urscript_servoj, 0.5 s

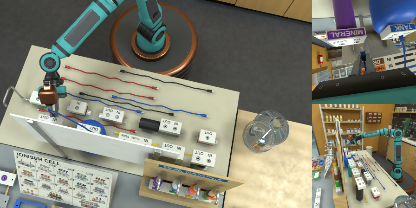R joints 18 6 97 62 45 -80, 859 -106 1030, 77 41 -49, -48 88 0, 13. Base. Camera 1116 418 2494, -32 -10 -94, -43 90 5
servoj([0.3061, 0.1101, 1.6949, 1.0837, 0.7868, -1.3973])
rq_move(226)
set_base([0.000, 0.000, 0.0000])

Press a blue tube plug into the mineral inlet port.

servoj([0.3228, 0.1735, 1.6623, 1.2441, 0.8483, -1.5619])
rq_move(254)
